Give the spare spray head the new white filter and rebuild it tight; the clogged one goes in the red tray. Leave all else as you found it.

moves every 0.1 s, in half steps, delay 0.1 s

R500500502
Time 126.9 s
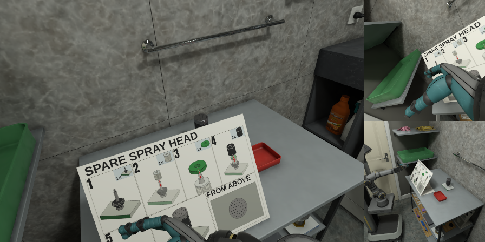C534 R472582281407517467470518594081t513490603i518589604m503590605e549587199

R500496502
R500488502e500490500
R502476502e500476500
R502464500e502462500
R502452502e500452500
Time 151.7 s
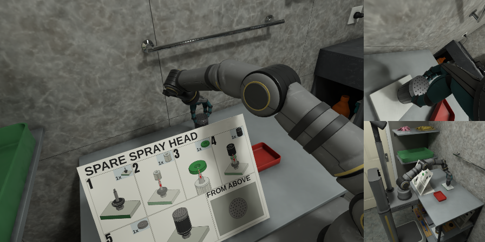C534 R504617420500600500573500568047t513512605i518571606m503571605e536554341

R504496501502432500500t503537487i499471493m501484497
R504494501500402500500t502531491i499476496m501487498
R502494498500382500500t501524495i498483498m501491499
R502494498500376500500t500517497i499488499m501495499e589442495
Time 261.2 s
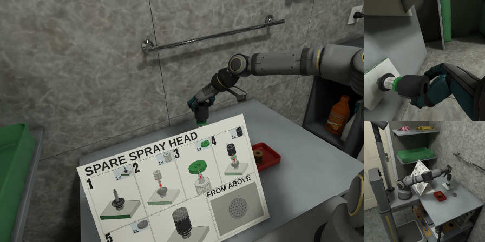C534 R506605419486584552403500475049t513509604i518570605m503570605e591552348

Rt502523496i500485498
Rt502524496m500492499
R500502502
R497508504496500497500t502523496i499485498
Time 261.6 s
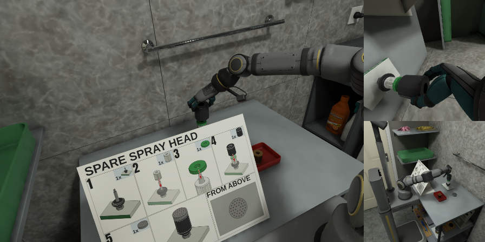C534 R506605419486584552403500475048t513509605i518570605m503569605e591552348

R497518506494500497500
R497524504t501521497i499486499m501494499
R498528502t501520497i499487499
R500530500
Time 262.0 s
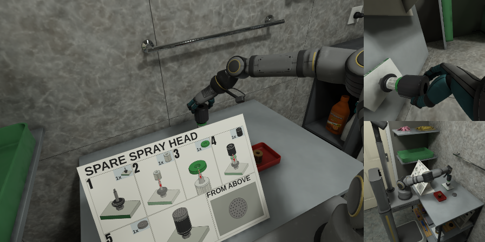C534 R505608419487586550403501475048t513509605i518570606m503569605e590554350

R500538500
R500550500t501521497
R500556500
R500554500
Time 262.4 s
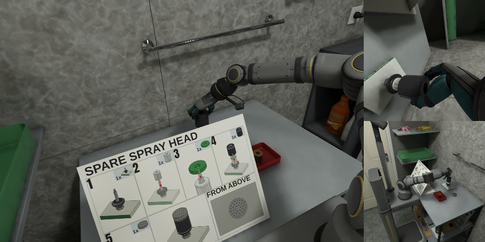C534 R505615419487586550403501475048t513509605i518570606m504570605e590556351

R500542500
R502532500
R502520500
hold
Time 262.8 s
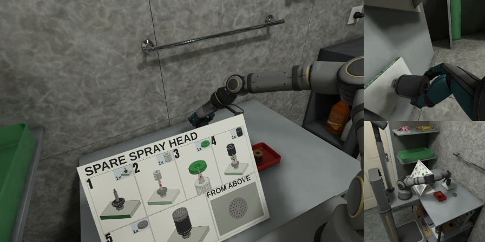C534 R505623419487586550403500475048t513509605i518570606m504570605e590560352

Rt502522496i500485498m500493498
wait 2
Rt501511499i500492500m500496500
Rt500499500i499500500m500500501
R500500500i500501500m500501500
Rt500498500i500501500m500502500
Rt500498500i500502500m500502500
R502494500t500498500i500503500m500503500
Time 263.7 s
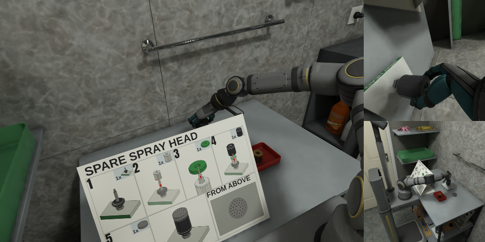C534 R505624419487586550403500475053t513507604i518572606m503572605e590560353

R502476500t500492500i500509500m500508500
R502456500i500507500
R504444501498502500500i500504500
R513444505494504499500t500498500
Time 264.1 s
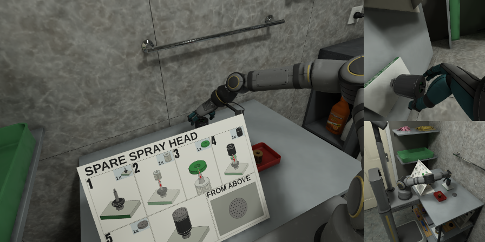C534 R506619419487586550403501475067t513500605i518580606m503579605e590559352

R540456514486508499500
R568470526478512498500
R597490535470518498500
R612508540466520497500
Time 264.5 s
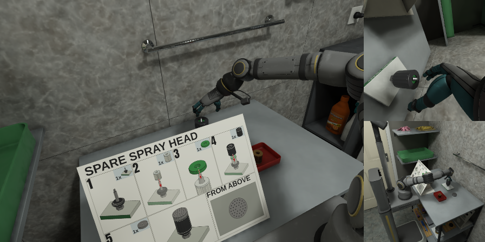C534 R513612422491590543402499480068t513499605i518580606m503580605e591556350

R616528543464522497500
R608544540466520497500
R591560534468520498500
R576572529470518496500
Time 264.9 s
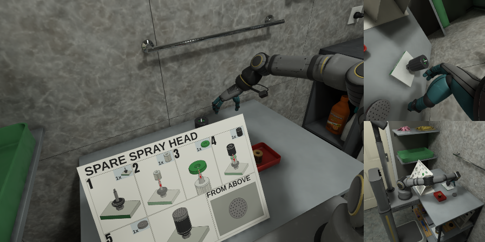C534 R533617428496597524400498493068t513499605i518580606m503580605e594561351

R557582521470518496500
R542586516472516497500
R524578511476514497500
R513562507482512497500
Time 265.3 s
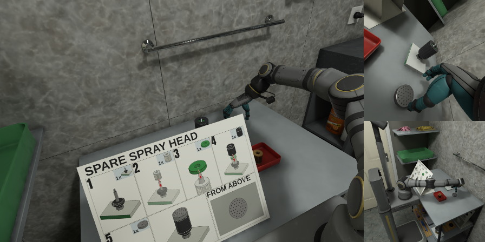C534 R543632431499600506400498503068t513499605i518580606m503580605e590571355

R504538503
R502518502496504499500
hold
hold
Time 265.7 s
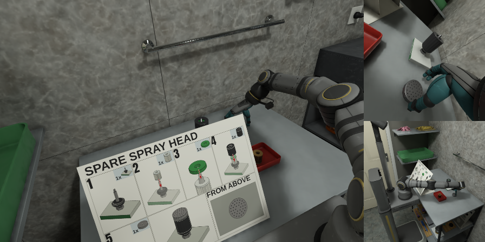C534 R544638432500600500400500508068t513499605i518580606m503580605e586577357

hold
R502514498
R504528499500500498500
R504538499
R502536500
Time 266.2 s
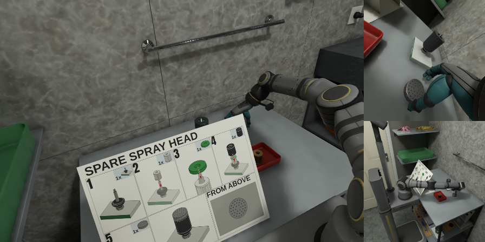C534 R544640431500600500400500508068t513499605i518580606m503580605e586578357

R500526500
hold
hold
hold
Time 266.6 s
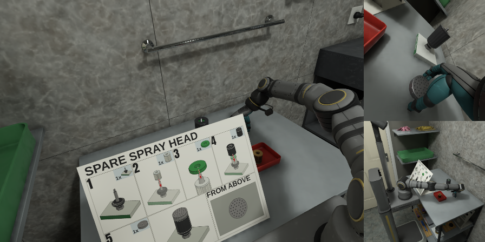C534 R545645431500600500400500508068t513499605i518580606m503580605e585581358

Rt500502500i500499500m501497500
R500500498t500508500i500493500m501492500
Rt500511500i500489500m500488500
Rt500510500i500490500m500493500
Rt500504500i500497500m500495500
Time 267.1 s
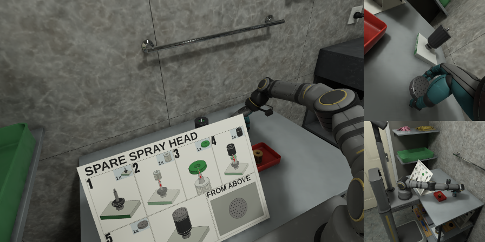C534 R545646431500600500400500508052t513507605i518572606m503571605e586581358

Rt500499500i500501500m500499500
Rt501516498i500491499m500494499
R500496500t502533492i499479496m500489497
R500476500498498500500t504544485i499472493m500485496
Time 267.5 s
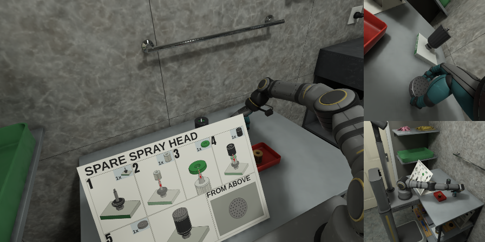C534 R545646431500600500400500508048t513509605i518569605m503569605e586581358

R498452500500496500500t503539488i499475495
R490422498500490500500t502535490i499476495m501484497
R479404494500486500500t501527494i499481497m501488498
R465396489500484500500t500520497i500486499m501491499e481462502
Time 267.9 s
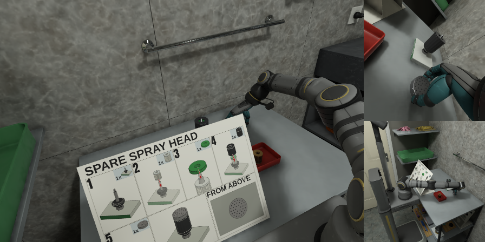C534 R544637431500600500400500504045t513511605i518568605m503569605e585578357

R450400484500484500500t500514498i500490499m501493499
R435410479500484500500t500511499i500492499m501494499
R419422476498482500500t500509499i499495499m501495499
R402434471498482502500t500507500i499496500
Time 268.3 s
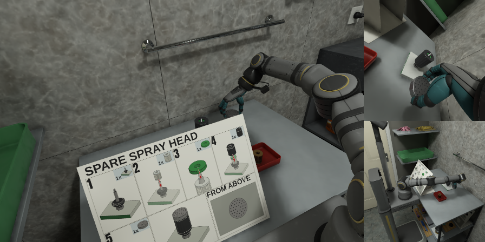C534 R535620428501600501400501494047t513509605i518568605m503569605e582571357

R390448466500482502500t500511499i499494500
R387462464500482500500t501517498i499490499m500493499
R390478466500482500500t502526495i499485498m500490498
R410496472500486500500t502530494i499482497m501489498
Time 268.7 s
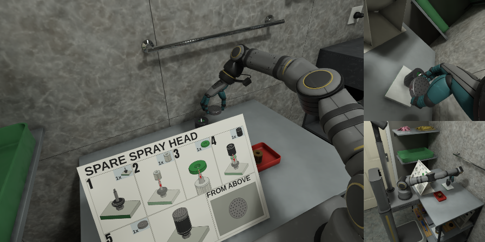C534 R516611423501600500401501483047t513509605i518568605m503568605e572567358

R436508481500490502500t502527494i499484497
R467510490t501523496i499486498m501490498
R487508495t501519497i499488499m501492499
Rt501516498i500490499m500493499
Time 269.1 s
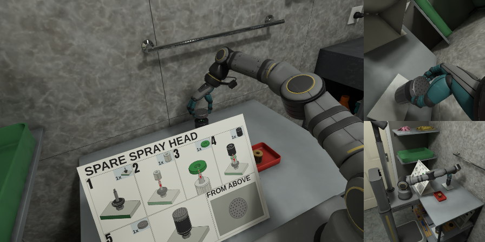C534 R505612420500600500403500478046t513510605i518568605m503568605e562569358

R500504500t500513498i500492499m500494499
Rt500511499i499493499
R502502500t500510499i499494499m501494499
Rt500512499
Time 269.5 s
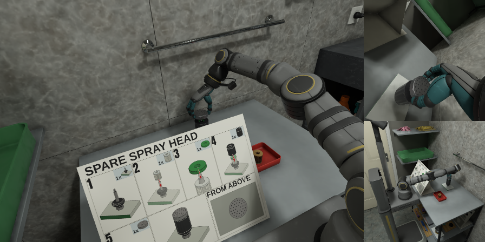C534 R505613420500600500403500478047t513509604i518568605m503568605e563569358

Rt501516498i499492499m501493499
Rt501518498i499490499
Rm500492499
hold
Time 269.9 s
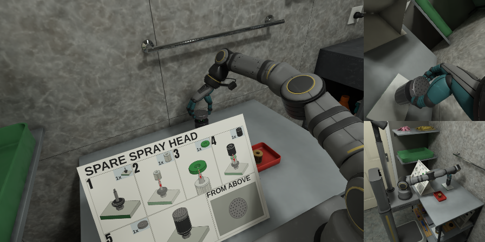C534 R505613420500600500403500478046t513509604i518568605m503568605e563569358

hold
R498500498504500499500
R499504496508500500500t501516498i500491499m501493498
R499506494
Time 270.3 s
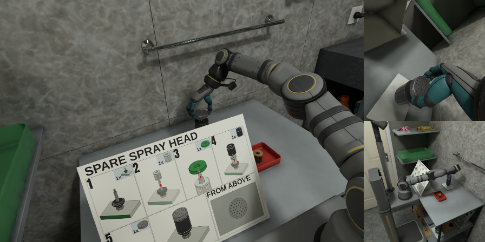C534 R505613420500600501403500478046t513509604i518568605m503568606e563569358

R501510496t500515498
R500510498
R502512500
R502512500t500517498
